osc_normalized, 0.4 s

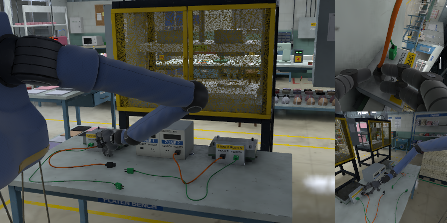R 828 -1 70, 56 75 -34, 7 37 93, 17, tips 0 -48 171, 15 -7 164, -15 -9 161. Base. Camera -834 -930 700, 92 30 -24, 31 -95 -3

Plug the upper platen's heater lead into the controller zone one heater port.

[-0.036, -0.072, -0.001, 0.000, 0.000, 0.000, 0.76, 0.000, 0.000, 0.000, 0.000, 0.011, 0.004, 0.000, 0.000, 0.000, 0.000, 0.000, 0.000]
